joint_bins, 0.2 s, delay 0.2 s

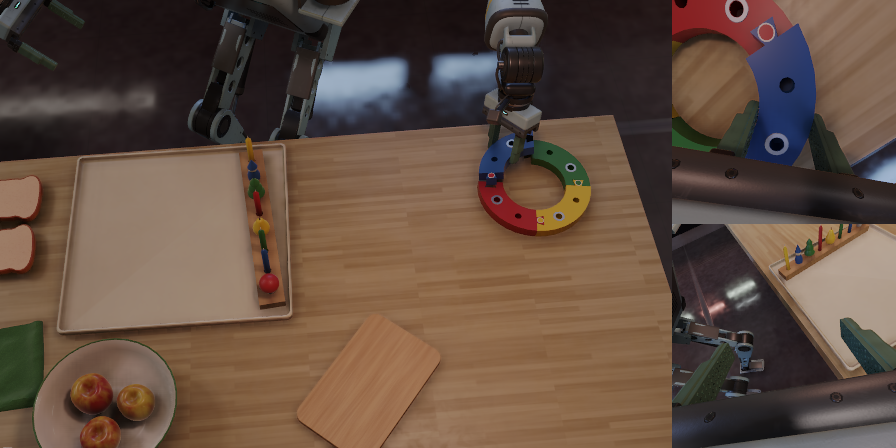R joints 87 48 -24 114 -61 89 -37, 440 -169 243, -11 82 -56, 99 15 2, 110. L joints 125 134 -96 107 -89 71 -52, 180 689 44, 24 6 -97, -40 -90 -15, 50. Torso joints 305. Base. Camera 1291 867 1464, -48 -25 -84, -43 90 -2

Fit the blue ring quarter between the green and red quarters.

128 128 128 128 128 128 128 255 128 128 127 129 127 127 129 94 128 128 128 128
